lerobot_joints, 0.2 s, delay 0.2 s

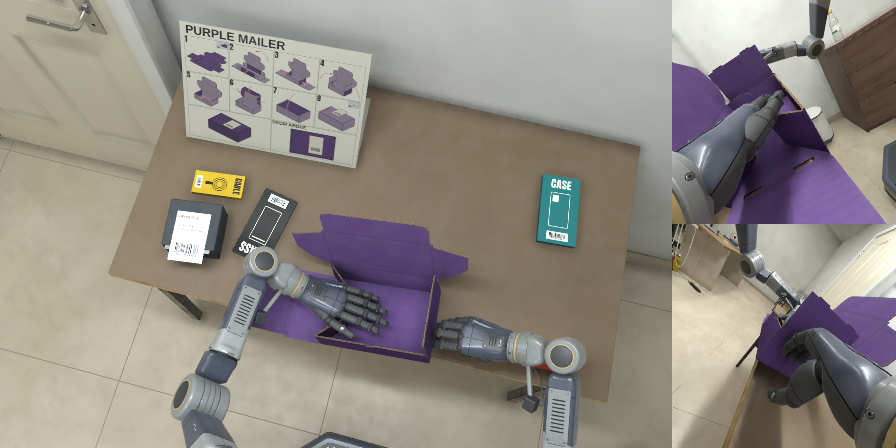R joints 48 43 -56 80 96 -89 -73, 466 -119 863, 0 43 -90, 0 90 43, 57, tips 15 11 124, 21 83 125, 3 83 125, -13 83 122, -27 81 111. L joints 38 43 -53 56 102 -94 -87, 469 110 795, -18 -51 -84, 3 85 -52, 30, tips 55 -104 73, 27 -144 97, 4 -153 102, -18 -145 98, -40 -123 85. Torso joints 520. Base. Camera 212 52 2279, 30 9 -95, 26 -97 -1
{"right_j1.pos": 47.9, "right_j2.pos": 42.5, "right_j3.pos": -55.7, "right_j4.pos": 79.9, "right_j5.pos": 96.3, "right_j6.pos": -88.6, "right_j7.pos": -73.2, "right_grip.pos": 59, "right_thumb_x.pos": 15.2, "right_thumb_y.pos": 11.0, "right_thumb_z.pos": 124.4, "right_index_x.pos": 21.0, "right_index_y.pos": 82.9, "right_index_z.pos": 125.4, "right_middle_x.pos": 3.0, "right_middle_y.pos": 82.5, "right_middle_z.pos": 125.1, "right_ring_x.pos": -12.7, "right_ring_y.pos": 82.8, "right_ring_z.pos": 121.9, "right_little_x.pos": -26.8, "right_little_y.pos": 81.2, "right_little_z.pos": 111.2, "left_j1.pos": 37.6, "left_j2.pos": 43.0, "left_j3.pos": -52.9, "left_j4.pos": 55.9, "left_j5.pos": 101.6, "left_j6.pos": -94.4, "left_j7.pos": -87.3, "left_grip.pos": 31, "left_thumb_x.pos": 55.2, "left_thumb_y.pos": -103.9, "left_thumb_z.pos": 73.3, "left_index_x.pos": 26.6, "left_index_y.pos": -143.5, "left_index_z.pos": 96.6, "left_middle_x.pos": 4.4, "left_middle_y.pos": -153.5, "left_middle_z.pos": 102.0, "left_ring_x.pos": -17.8, "left_ring_y.pos": -144.5, "left_ring_z.pos": 97.5, "left_little_x.pos": -40.0, "left_little_y.pos": -123.2, "left_little_z.pos": 85.0, "t1.pos": 520.4, "forward.pos": 0.0, "left.pos": 0.0, "turn_left.pos": 0.0}

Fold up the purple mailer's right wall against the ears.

{"right_j1.pos": 46.7, "right_j2.pos": 43.9, "right_j3.pos": -60.2, "right_j4.pos": 81.2, "right_j5.pos": 91.1, "right_j6.pos": -86.1, "right_j7.pos": -70.7, "right_grip.pos": 46, "right_thumb_x.pos": 15.3, "right_thumb_y.pos": 23.6, "right_thumb_z.pos": 123.5, "right_index_x.pos": 21.0, "right_index_y.pos": 75.2, "right_index_z.pos": 124.9, "right_middle_x.pos": 4.0, "right_middle_y.pos": 78.9, "right_middle_z.pos": 124.7, "right_ring_x.pos": -12.7, "right_ring_y.pos": 75.6, "right_ring_z.pos": 121.9, "right_little_x.pos": -27.6, "right_little_y.pos": 77.2, "right_little_z.pos": 109.2, "left_j1.pos": 37.3, "left_j2.pos": 42.4, "left_j3.pos": -53.3, "left_j4.pos": 55.2, "left_j5.pos": 100.9, "left_j6.pos": -93.9, "left_j7.pos": -87.9, "left_grip.pos": 31, "left_thumb_x.pos": 51.5, "left_thumb_y.pos": -103.8, "left_thumb_z.pos": 76.0, "left_index_x.pos": 26.6, "left_index_y.pos": -143.6, "left_index_z.pos": 96.5, "left_middle_x.pos": 4.5, "left_middle_y.pos": -153.1, "left_middle_z.pos": 102.4, "left_ring_x.pos": -18.0, "left_ring_y.pos": -144.0, "left_ring_z.pos": 98.0, "left_little_x.pos": -39.9, "left_little_y.pos": -123.2, "left_little_z.pos": 85.1, "t1.pos": 519.9, "forward.pos": 0.0, "left.pos": 0.0, "turn_left.pos": 0.0}
